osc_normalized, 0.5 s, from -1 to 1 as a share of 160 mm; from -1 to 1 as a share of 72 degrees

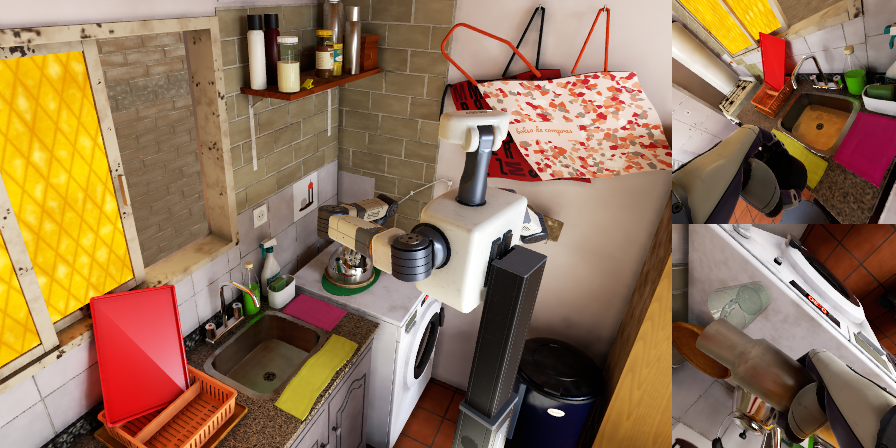R 490 -428 134, 97 23 0, 1 -5 -100, 14, tips 16 23 121, 20 57 123, 7 47 123, -12 53 120, -27 73 109. L 481 -50 315, 0 0 -100, -21 -98 0, 46, tips 15 -15 124, 20 -75 125, 3 -76 125, -12 -68 121, -28 -83 110. Base. Camera -470 1045 1211, 62 -64 -46, -71 -70 1

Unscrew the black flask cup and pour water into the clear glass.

[0.000, -0.002, -0.128, -0.120, -0.043, 0.001, 0.99, 0.000, 0.000, 0.000, 0.000, 0.000, 0.000, 0.000, 0.000, 0.000, 0.000, 0.000, 0.000, 0.000, 0.000, 0.000, 0.000, 0.000, 0.000, 0.000, 0.000, 0.000, 0.36, 0.000, 0.000, 0.000, 0.000, 0.000, 0.000, 0.000, 0.000, 0.000, 0.000, 0.000, 0.000, 0.000, 0.000, 0.000, 0.000, 0.000, 0.000]
